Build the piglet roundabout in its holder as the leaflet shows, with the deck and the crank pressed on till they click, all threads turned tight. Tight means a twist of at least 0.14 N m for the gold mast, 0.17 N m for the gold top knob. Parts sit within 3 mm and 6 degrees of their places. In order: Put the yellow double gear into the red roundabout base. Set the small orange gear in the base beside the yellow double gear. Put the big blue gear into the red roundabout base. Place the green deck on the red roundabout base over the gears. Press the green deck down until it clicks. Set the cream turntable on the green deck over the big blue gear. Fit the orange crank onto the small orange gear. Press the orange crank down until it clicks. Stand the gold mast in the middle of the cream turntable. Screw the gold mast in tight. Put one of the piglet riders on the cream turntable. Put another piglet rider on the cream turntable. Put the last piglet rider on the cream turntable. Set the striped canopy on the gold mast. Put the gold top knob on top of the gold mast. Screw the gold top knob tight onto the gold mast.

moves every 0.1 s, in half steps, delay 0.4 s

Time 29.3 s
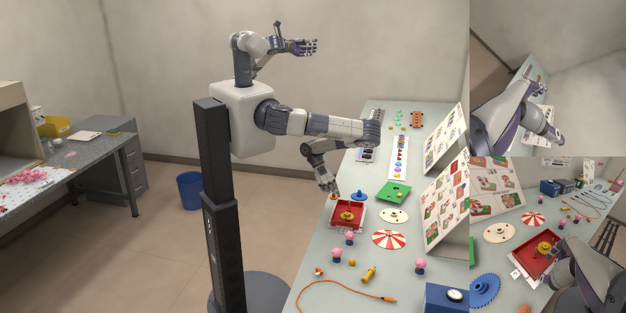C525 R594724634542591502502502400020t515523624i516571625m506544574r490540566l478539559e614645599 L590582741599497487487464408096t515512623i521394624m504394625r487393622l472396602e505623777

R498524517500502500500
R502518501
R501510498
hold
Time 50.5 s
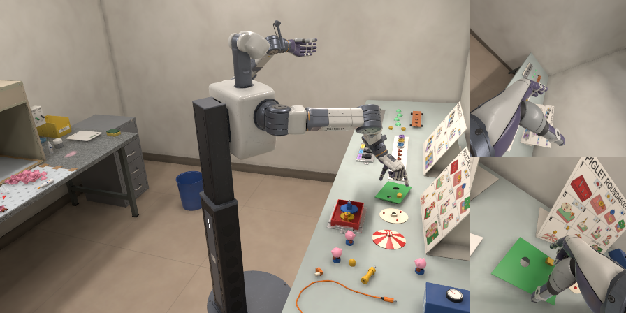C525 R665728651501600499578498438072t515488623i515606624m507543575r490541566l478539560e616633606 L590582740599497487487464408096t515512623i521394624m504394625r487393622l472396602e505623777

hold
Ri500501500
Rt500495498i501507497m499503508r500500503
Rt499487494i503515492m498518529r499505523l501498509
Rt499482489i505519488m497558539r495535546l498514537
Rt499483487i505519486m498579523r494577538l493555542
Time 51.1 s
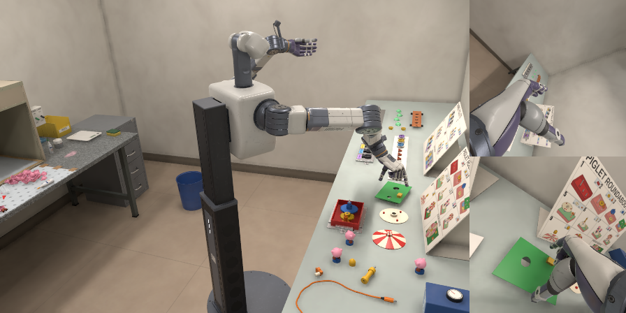C525 R665729652502600499578498438072t515488623i515606624m507543575r490541566l478539560e616634606 L590582740599497487487464408096t515512623i521394624m504394625r487393622l472396602e505623777

Rt500489489i503511489r496577515l488581516
Rt501494494r501547495l490568488
Rm501511495r503521491l498534479
Rr503510494
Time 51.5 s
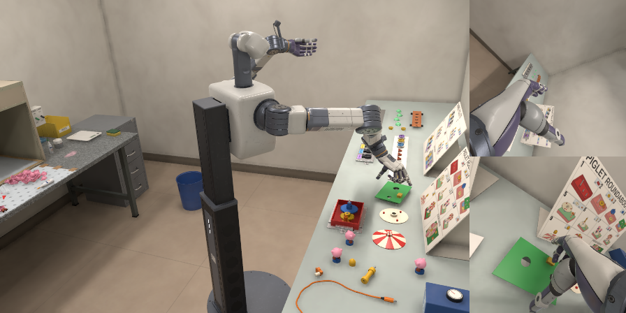C525 R665729652502600499578498438096t514472615i519622615m504580614r487559606l478543587e616634606 L590582740599497487487464408096t515512623i521394624m504394625r487393622l472396602e505623777

R501508498t500506506i500490509m500493507r501498503l504495504
R503528499t500510509i500493507m500494506r500496503l502497503
R504546497t500504503i500498501m500499500r500495504l502497504e493538510
R505554498498500499500t500502501i500495503m500496503r500495504l501499502e489552508
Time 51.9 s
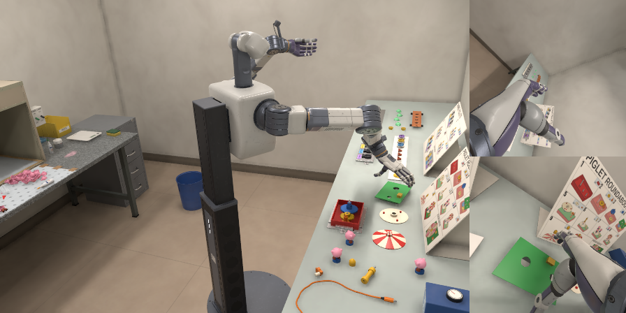C525 R665729652502600499578498438096t515463607i521630607m504629609r487628606l469623586e616634606 L590582740599497487487464408096t515512623i521394624m504394625r487393622l472396602e505623777

R504548500t500501500
R500544500l501497503
R500532500t500503501l500498502
R501520498t500503502
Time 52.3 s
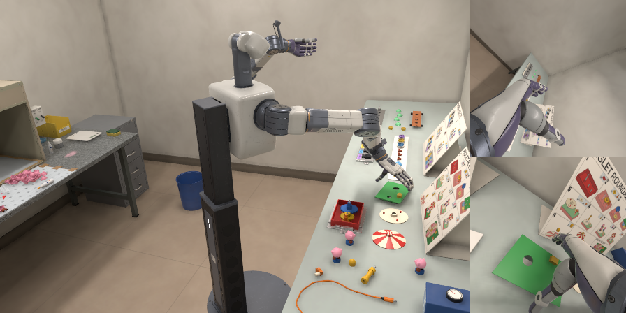C525 R665734651501600499578498438096t515470613i521624612m504625613r487624610l471619590e615637607 L590581740599497487487464408096t515512623i521394624m504394625r487393622l472396602e505623777

hold
Rt500497498i500499500m500499500
Rt500500499i500496502m500497501r500493505l500494505
Rt500502501i500496503m500495503r500495503l500495504
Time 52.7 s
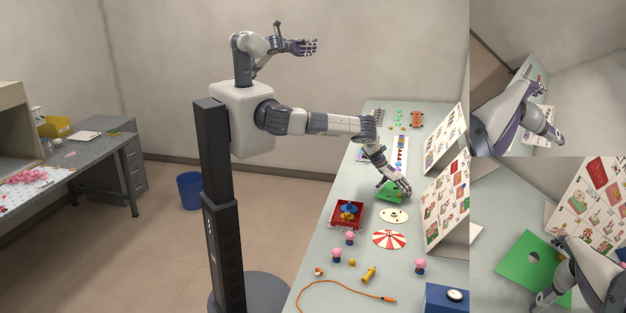C525 R666742651502600498578497438096t515472614i521618616m504619617r487620614l472616593e613644609 L590582740599497487487464408096t515512623i521394624m504394625r487393622l472396602e505623777

Rt500502501m500496503r500495503l500495504
Rt500500501i501497503m500496503r500495503l500496503
Rt500503502i501495503m500496503l500495503
Rt500505503i500493504m500496503r500495503l500496503
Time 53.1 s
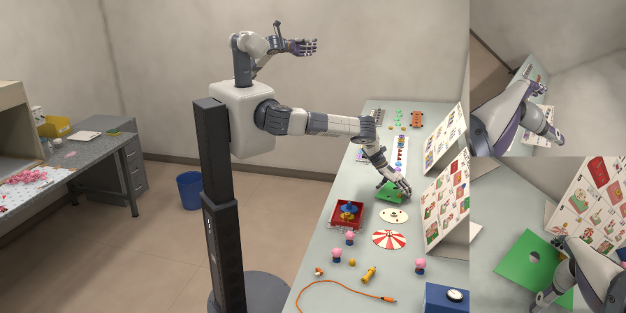C525 R666743651502600498578497438096t515473614i521616617m504617618r487616616l472613596e613645609 L590582740599497487487464408096t515512623i521394624m504394625r487393622l472396602e505623777

Rt500506503i500493504m500495503r500495502l500495503
Rt500505503i500498501m500495503r500495501l500497502
Rm500494502r500495501l501497502
Rt501500500i500501499m500494501r500494500
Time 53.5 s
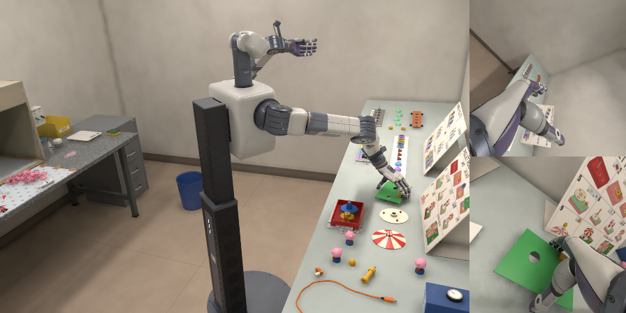C525 R666742651502600498578497438096t515476617i521611621m504612622r487611620l472607601e613645609 L590582740599497487487464408096t515512623i521394624m504394625r487393622l472396602e505623777

Rt500500499m500495500r500499500
Rt499506502i500497501m500501500r500499500l500498501
Rt498512504i500496501m500502500r500498501
Rt499516505i500494502m500500501
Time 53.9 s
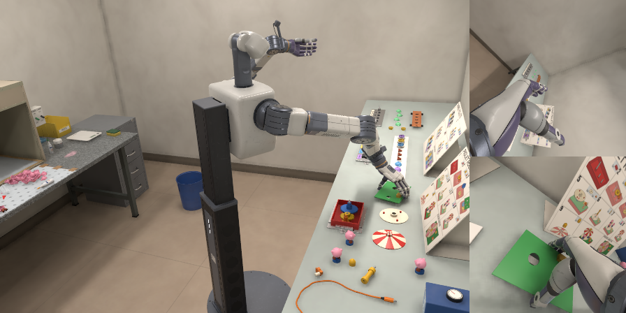C525 R666742651502600498578497438096t515481620i521608623m504606625r487605621l472603603e613645609 L590582740599497487487464408096t515512623i521394624m504394625r487393622l472396602e505623777

Rm500497500
Rt499512503
R501504498i500492503m500496500
hold
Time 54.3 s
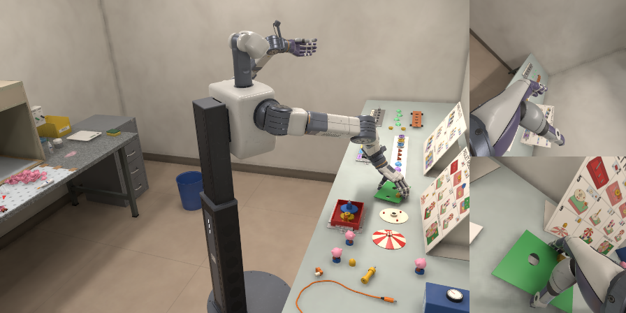C525 R666742651502600498578497438096t515482620i521607624m504606625r487605621l472601604e613645609 L590582740599497487487464408096t515512623i521394624m504394625r487393622l472396602e505623777

hold
R499484497
R494464495500498500500
R481446485500496500500
R460438472500494500500
R435434459500492500500t497510502i500491503m500495501r501495501
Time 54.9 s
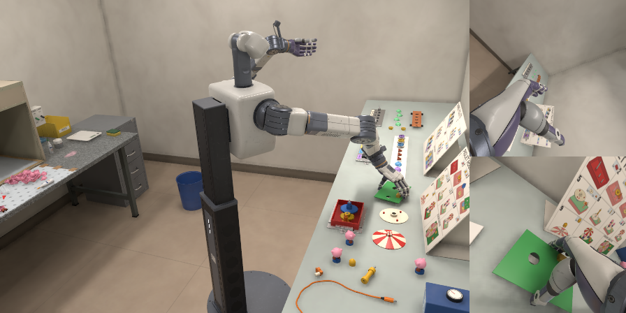C525 R666742651502600498578497438096t516483621i521608623m504606625r487606621l472601604e613645609 L590582740599497487487464408096t515512623i521394624m504394625r487393622l472396602e505623777

R417434447500488500500
R401446439500486500500
R395464434499486502500e495470407
R389482431499488502500e487498408
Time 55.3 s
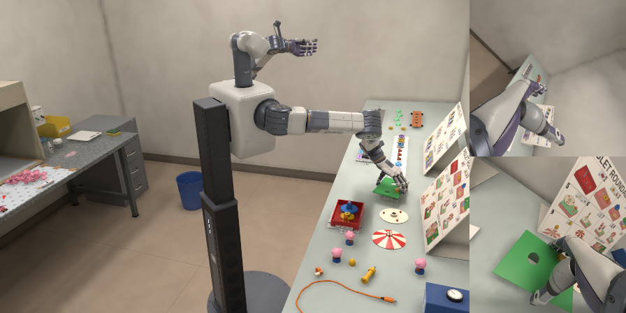C525 R661733648502600498580497440096t516484621i521608623m504606625r487606621l472601604e616638603 L590582740599497487487464408096t515512623i521394624m504394625r487393622l472396602e505623777

R386492429499488502500
R386500429502486501500
R387500432502486501500
R386502429499486502500e473524427
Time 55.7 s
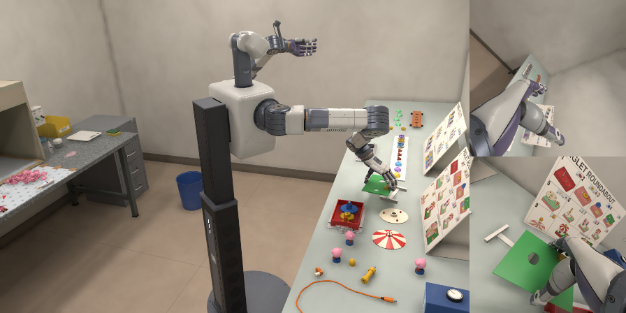C525 R643723637503600499585497447096t515484621i521608623m504606625r488606621l472601604e616628586 L590582740599497487486464408096t515512623i521394624m504394625r487393622l472396602e505623777

R390500434499488502500e471528431
R406504442499490502500
R428506456500492500500
R454514471499494502500t497509502r500494502
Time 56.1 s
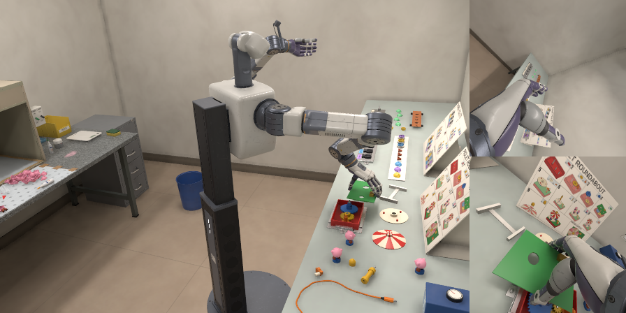C525 R621723624503600500589497455096t515484621i521608623m504606625r488606621l472601604e613629570 L590582740599497487486464408096t515512623i521394624m504394625r487393622l472396602e505623777

R476520485
R492518494
R496512498t497509502r500496501
R500504500
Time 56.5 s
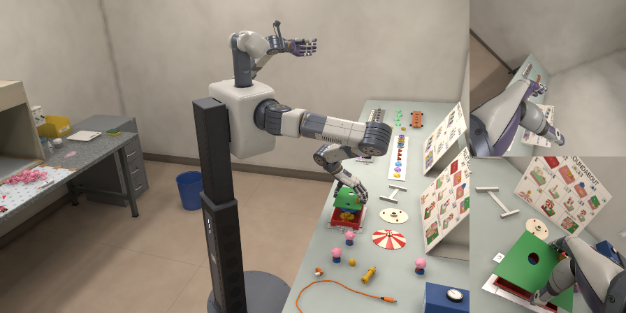C525 R605723614503600499592497461096t515484621i521608623m504606625r488606621l472601604e608634559 L590581740599497487487464408096t515512623i521394624m504394625r487393622l472396602e505623777

R500502500
hold
hold
hold
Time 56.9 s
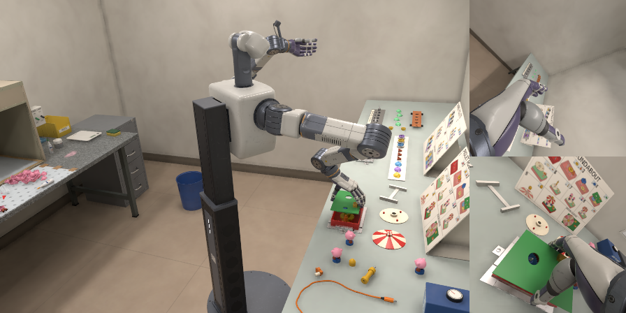C525 R603726612502600499592498462096t515483621i521607624m504606625r487606621l472601604e608636559 L590582740599497487487464408096t515512623i521394624m504394625r487393622l472396602e505623777

R501504498503500499500
R505510496505500498500e490508484
R505514496e488514480
R504514497t499508502e490518485
R500516500
R500522500
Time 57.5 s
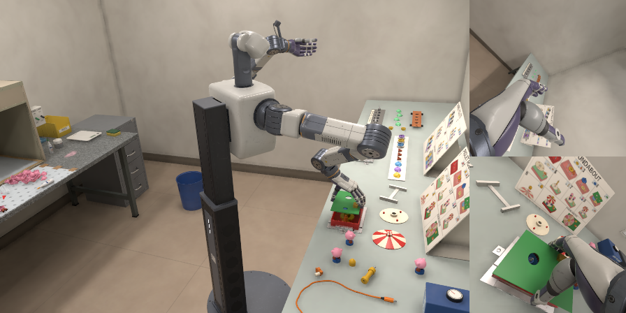C525 R603727612502600500592498462096t515483621i521607624m504606625r487606621l472601604e608636559 L590582740599497487487464408096t515512623i521394624m504394625r487393622l472396602e505623777

R499526502
R500528500
R500530500
R500526500
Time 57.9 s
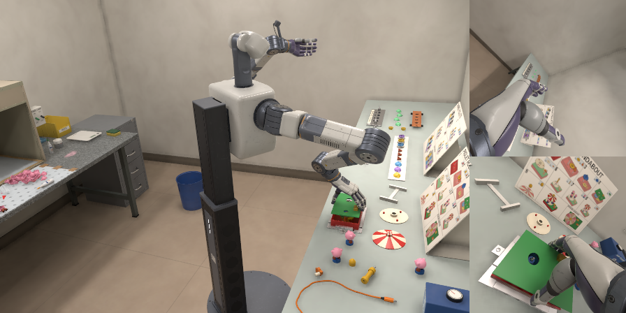C525 R603730612503600501592498461096t515483621i521607624m504606625r487606621l472601604e606639556 L590582740599497487487464408096t515512623i521394624m504394625r487393622l472396602e505623777

R500518500
Rt499506501i500493502m500496500r500497501
Rt500502501i500498501m500499501r500499500
Rt500499499i500501499m500501499r500501500l500501499
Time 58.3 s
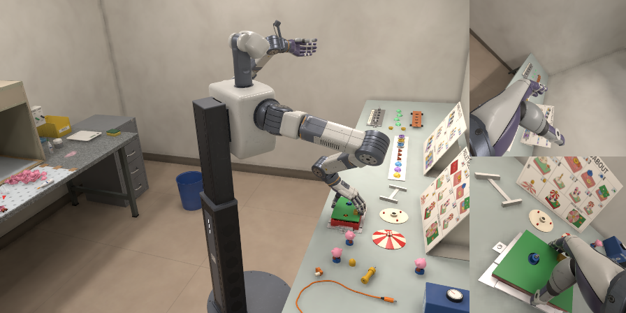C525 R604735612502600501592498461096t515483621i521607624m504606625r487606621l472601604e606642558 L590582740599497487487464408096t515512623i521394624m504394625r487393622l472396602e505623777

Rt500497498i500503498m500503498r500503499l500503498
Rt500496497i500505497m500505497r500505498l500506497
Rt500492495i500511493m500511493r500509494l500511493
Rt499496497i500508495m500509495r500509494l500510493
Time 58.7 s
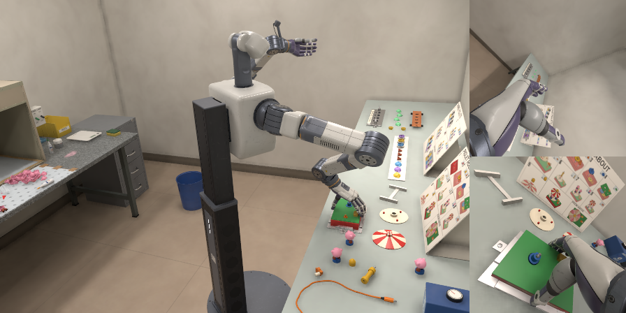C525 R604737612503600502592498461096t515481620i521608623m504607625r487606621l472601604e606643559 L590582740599497487487464408096t515512623i521394624m504394625r487393622l472396602e505623777

Rt500499499r500507496
R500502500t500501500l500504497
hold
hold
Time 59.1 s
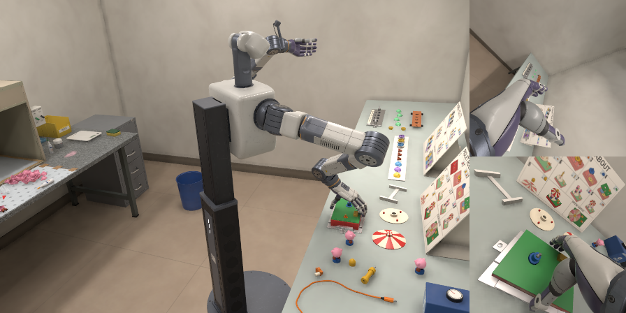C525 R604737612503600502592498461096t515475616i521616618m504615620r487614617l472610598e606643559 L590582740599497487487464408096t515512623i521394624m504394625r487393622l472396602e505623777

hold
R500480500
R500462500
R500450500
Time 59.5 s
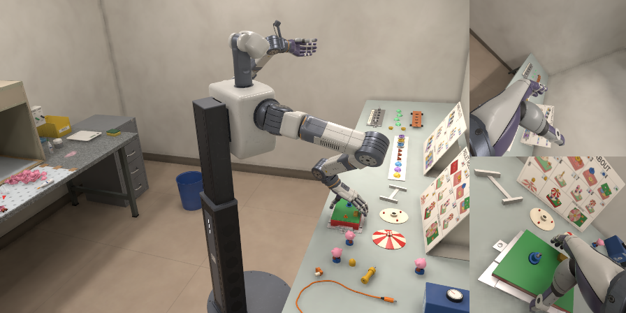C525 R604737612503600502592498461096t515476616i521618617m504618618r487619615l472614595e606643559 L590582740599497487487464408096t515512623i521394624m504394625r487393622l472396602e505623777

R501456498
R500472500
R500488500
R500498500
hold
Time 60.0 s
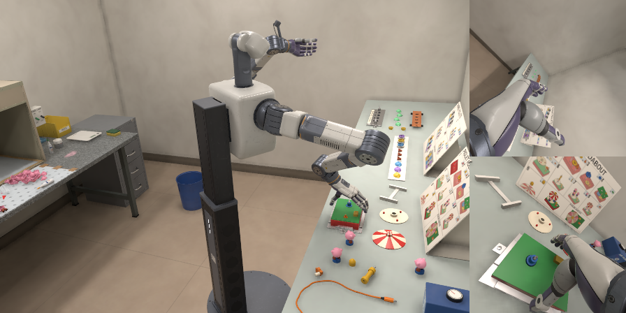C525 R604732612503600502592498461096t515476616i521618617m504618618r487619615l472614595e606640557 L590582740599497487487464408096t515512623i521394624m504394625r487393622l472396602e505623777

hold
Ri499499500m500499500
Rt500502502i498496503m500484502r500492503l499500500
Rt501506505i496492505m500447492r500459502l501479511
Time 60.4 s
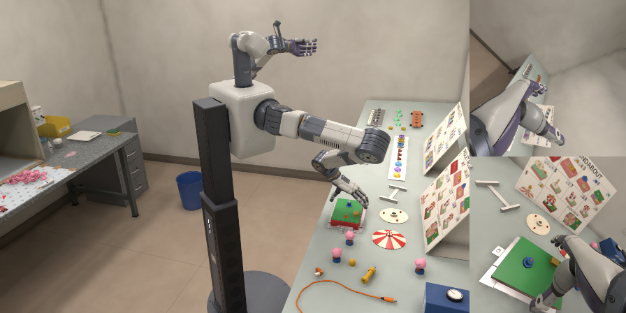C525 R603728612503600502592498461096t515476616i521618617m504618618r487619615l472614595e605639555 L590582740599497487487464408096t515512623i521394624m504394625r487393622l472396602e505623777

Rt502509506i495490506m502433469r502428477l504445507
Rt501510505i496491504m503450457r503438456l507430478
Rt499507502m502479471r503468453l505452456
Rm501495489l503482461
Rt499501500m500499494l500498482
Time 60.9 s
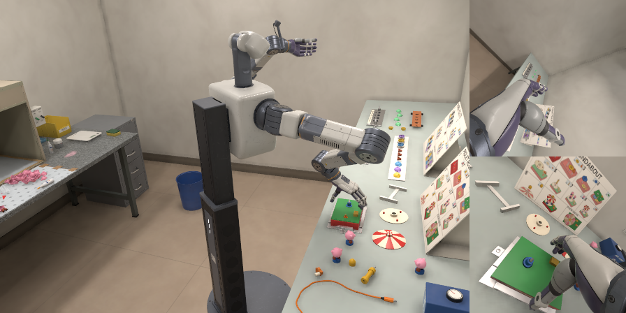C525 R603728612503600502592498461096t515479619i518613620m503579616r487589618l473600604e605638555 L590582740599497487487464408096t515512623i521394624m504394625r487393622l472396602e505623777

Rl501500495
Rr500500499l501500498
R500502500t500511502i500489502
R497510501499500502500
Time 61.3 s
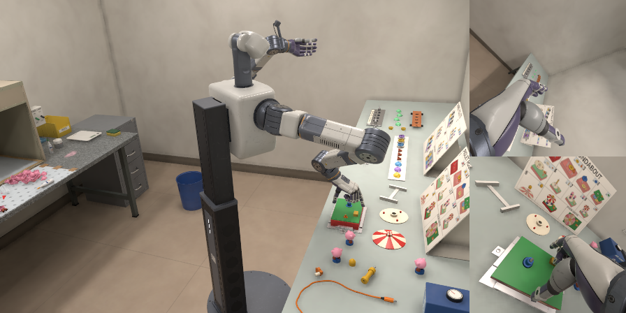C525 R603728612503600502592498461072t515488623i515605623m506544579r490540568l478539563e605638555 L590582740599497487487464408096t515512623i521394624m504394625r487393622l472396602e505623777

R497518501498500504500t500509501
R496522500498500504500t500505501i500495501m500500499r500500499l500500499
R496522500498500504500t500501500i500499500
R496520500
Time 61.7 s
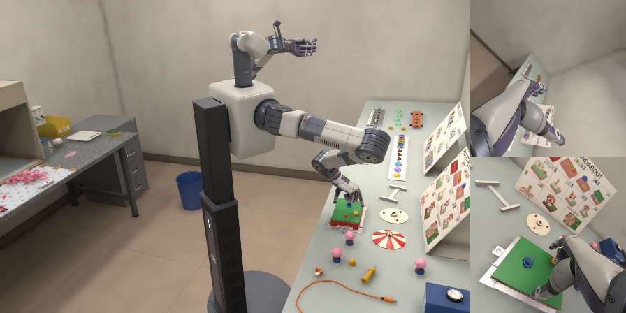C525 R603728612503600502592498461063t515493624i515599625m506544575r490540567l479539560e605639555 L590582740599497487487464408096t515512623i521394624m504394625r487393622l472396602e505623777

R499520502
R500518500
R500518500
R500526500
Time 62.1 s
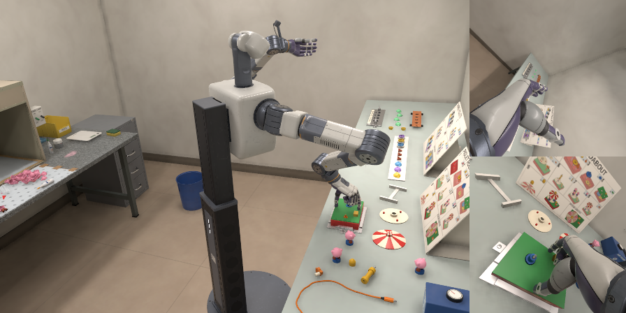C525 R602733612500600500592500462054t515500625i515593626m506544574r490540566l479539559e606641557 L590582740599497487487464408096t515512623i521394624m504394625r487393622l472396602e505623777

R501530498
Rt502500500
hold
R499528497t503500500i503500500
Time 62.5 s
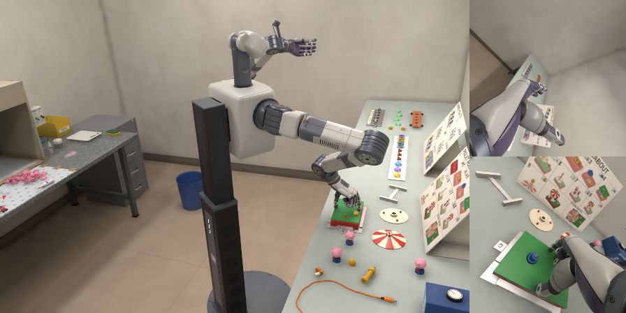C525 R603734612501600501592500461055t514500624i514594625m506544574r490540566l479539559e606641558 L589581740599497487487464408096t515512623i521394624m504394625r487393622l472396602e505623777

Ri503500501
Rt504500501
Ri503500501
Rt505497501i504501501
R502516496t505494500i504504500
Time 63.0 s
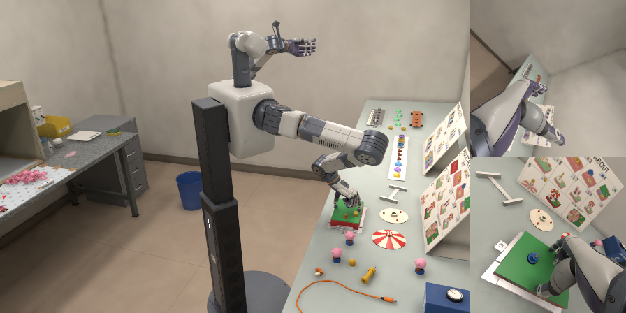C525 R603734612501600501592500461055t513499624i513595625m506544574r490540566l479539559e606642558 L589582740599497487486464408096t515512623i521394624m504394625r487393622l472396602e505623777

R501498498t504499500i503500500
R505476498500502500500t501508500i500491500e501482494
R514454498503508499500t498510500i499489500
R532452494510524494500t498510500i499489500
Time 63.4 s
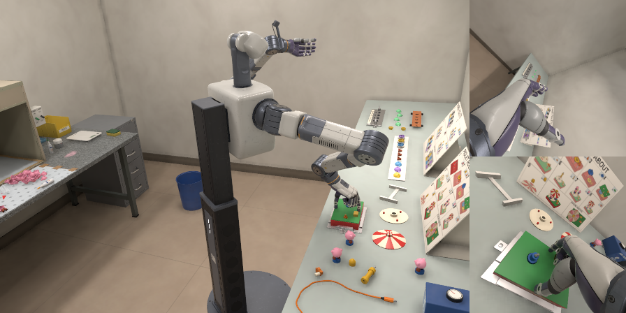C525 R602734612500600501592500461054t514500625i514594626m506544574r490540566l479539559e606642558 L589581740599497487486464408096t515512623i521394624m504394625r487393622l472396602e505623777

R552468491517542489500t499508499i500490499
R571486490522556484500t500508499i500497499
R580496490524562481500t500498500i500499500
R583500492523564478500t500502500i500494500
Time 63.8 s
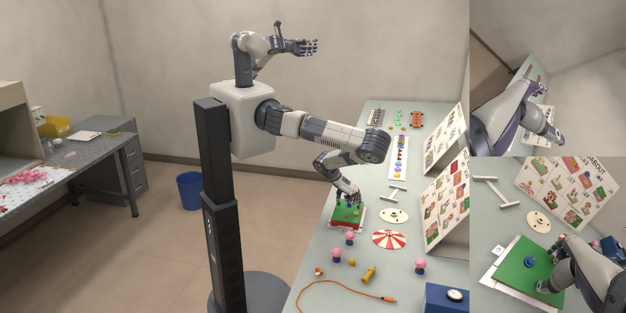C525 R604729612501600502591500458043t515507625i515585626m506544574r490540566l479539559e606639556 L590582740599497487487464408096t515512623i521394624m504394625r487393622l472396602e505623777

R582500491522564475500t500503500i500497500
R579500492518564474500i500497500
R579500492515564472500t500501500i500501500e515514532
R577504495510562472500t500501500
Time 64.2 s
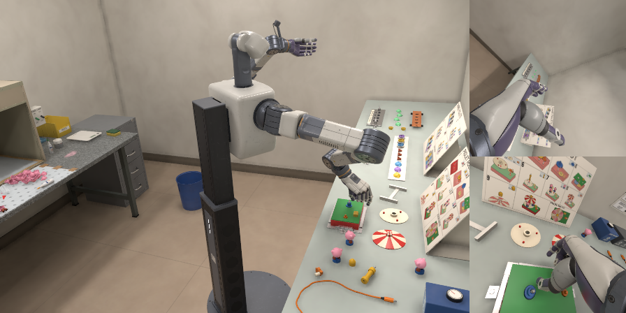C525 R618726610514598513571500429035t515512625i515580625m506544574r490540566l479539559e604637553 L590581740599497487487464408096t515512623i521394624m504394625r487393622l472396602e505623777

R574510496508558472500t500501500
R553518498506542480500
R528526499504524488500
R507522499
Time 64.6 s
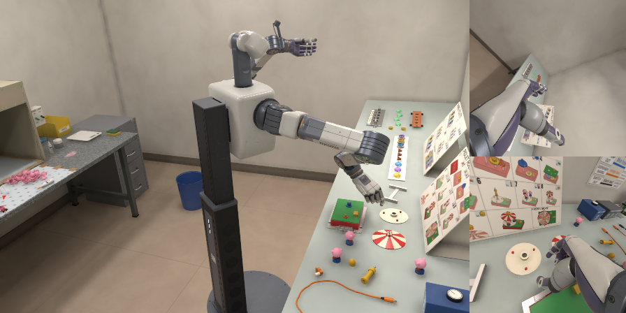C525 R633725609536592514536500407030t515515624i515576625m506544574r490540566l479539559e605640556 L590581740599497487487464408096t515512623i521394624m504394625r487393622l472396602e505623777

R501516498
hold
R500504500
hold
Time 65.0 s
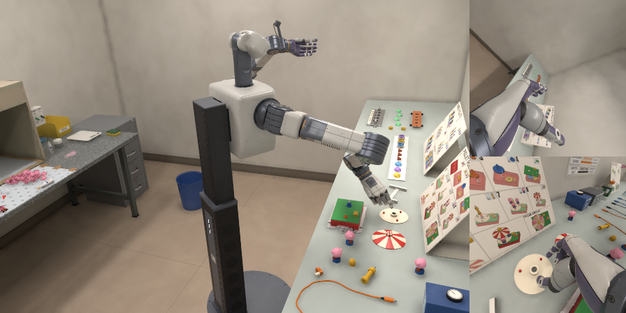C525 R643729608549587506511501401029t515516624i515577625m506544574r490540566l479539559e608644563 L590582740599497487487464408096t515512623i521394624m504394625r487393622l472396602e505623777

R500502500
hold
hold
R500500500
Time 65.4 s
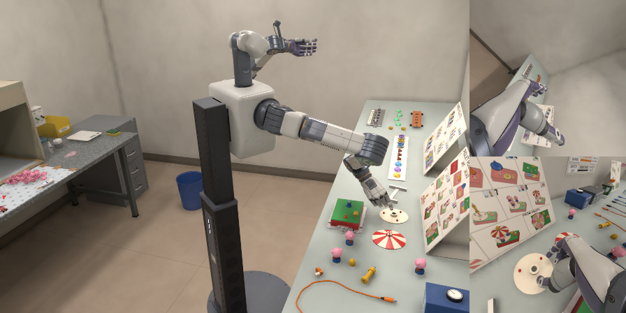C525 R643730608549587506511501401029t515516624i515577625m506544574r490540566l479539559e608646564 L590582740599497487487464408096t515512623i521394624m504394625r487393622l472396602e505623777

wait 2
R512518502
R523534503498500499500
R530546502
R528542503
R523538503
R517532502
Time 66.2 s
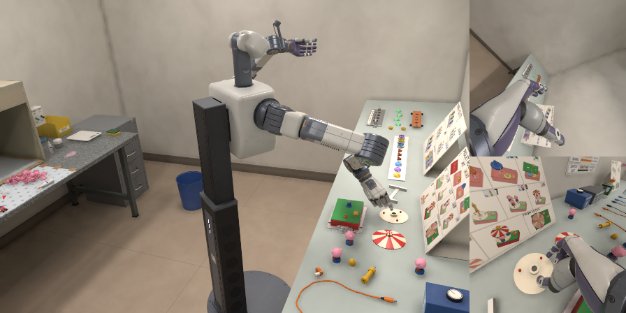C525 R643731608550587506511501401029t515516624i515577625m506544574r490540566l479539559e608646564 L590582740599497487487464408096t515512623i521394624m504394625r487393622l472396602e505623777

R511522501
hold
hold
R500500500t500505500i500495500
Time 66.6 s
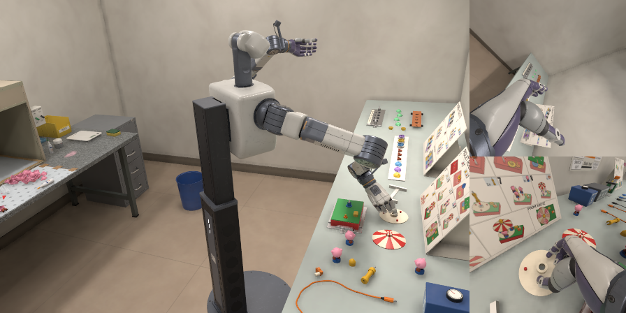C525 R649739609550587505511500401029t515516624i515577625m506544574r490540566l479539559e608650569 L590582740599497487487464408096t515512623i521394624m504394625r487393622l472396602e505623777

hold
Rt500505500
Rt500504500i500496500
Rt500504500i500496500
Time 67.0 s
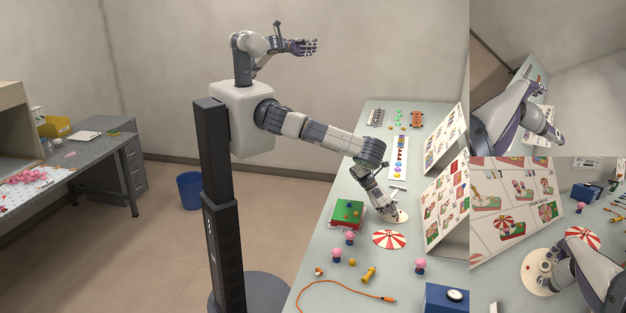C525 R650742609550587506511500401029t515516624i515577625m506544574r490540566l479539559e608651570 L590582740599497487487464408096t515512623i521394624m504394625r487393622l472396602e505623777

Rt500504500i500496500
Rt500504500i500495500
Rt500504500
Rt500504500i500495500
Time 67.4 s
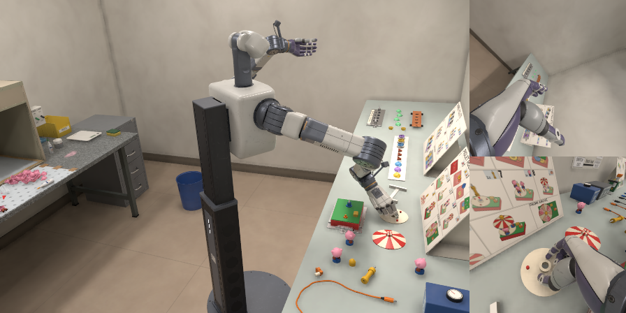C525 R650742609550587506511500401020t515523624i515571625m506544574r490540566l479539559e608651570 L590582740599497487487464408096t515512623i521394624m504394625r487393622l472396602e505623778

Rt500501500i500498500
Rt500505498i500494498m500500499
Rt500510497i501490497m500500497r500500497l501500498
Rt500512497i501489497
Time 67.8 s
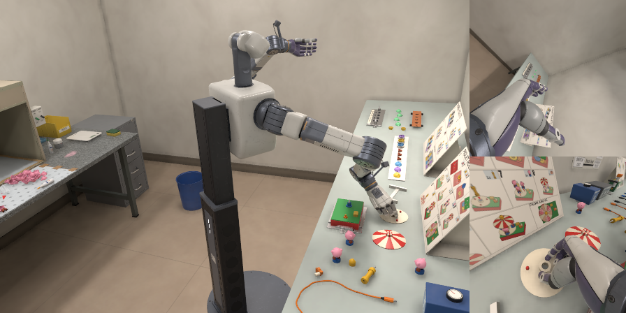C525 R650742609550587506511500401014t515526625i515567626m506544574r490540566l479539559e608651570 L590582740599497487487464408096t515512623i521394624m504394625r487393622l472396602e505623778

Rm500500497r500500497l501501497
Rt502511497m500500497r500500497
Rm500500497l501500498
Rm500500497r500500497l500500498
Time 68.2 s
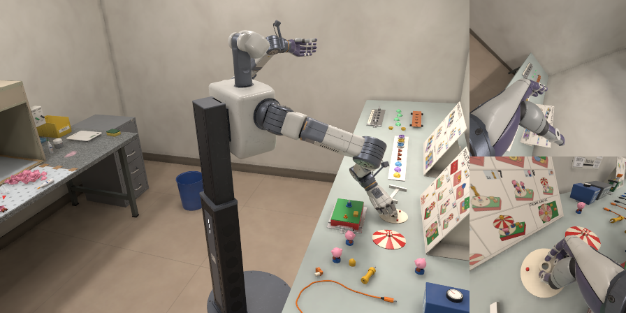C525 R650742609550587506511500401012t515528624i515565625m506544572r490540564l479539558e608651570 L590582740599497487487464408096t515512623i521394624m504394625r487393622l472396602e505623778

hold
R500490500i502489497m500500497r500501497l500500498
R497470501
R490448502500498500500t501510498m500500497r500501498l500501498
R477432506500496500500
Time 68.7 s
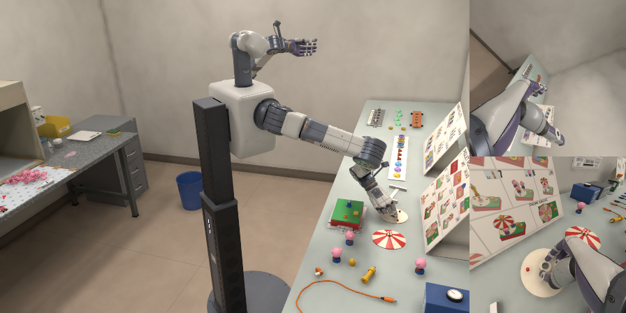C525 R650742609550587506511500401011t515528624i515565625m506544567r490540560l479540554e608651570 L590582740599497487487464408096t515512623i521394624m504394625r487393622l472396602e505623778

R456422511500494500500
R438412515500492500500m500501499r500501499l500501499
R415420521500490500500
R393446528500490500500e504486500
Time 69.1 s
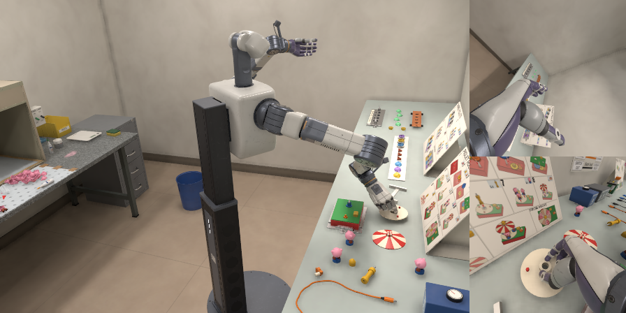C525 R649736609550587506512500401012t515528624i515565625m506544564r490541557l479540552e608649568 L590582740599497487487464408096t515512623i521394624m504394625r487393622l472396602e505623778

R378476531500490500500r499502499e516492531
R372494532500490500500e524494558
R382500531500490500500e521506563
R396504527500492500500e517512570
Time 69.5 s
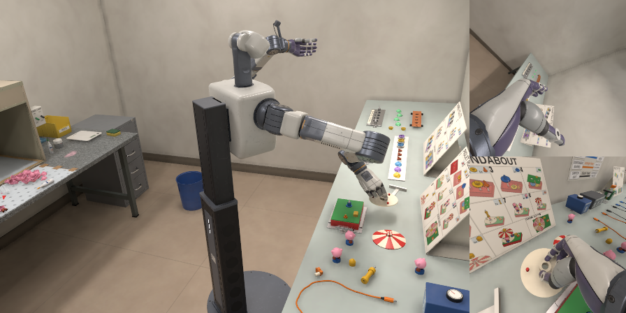C525 R634720613549587509518500402012t515528624i515565625m506545563r490542556l478541551e608642563 L590582740599497487487464408096t515512623i521394624m504394625r487393622l472396602e505623778

R425510517499494502500e511514560
R456518511e507512542
R482522504e502512522
R494518503
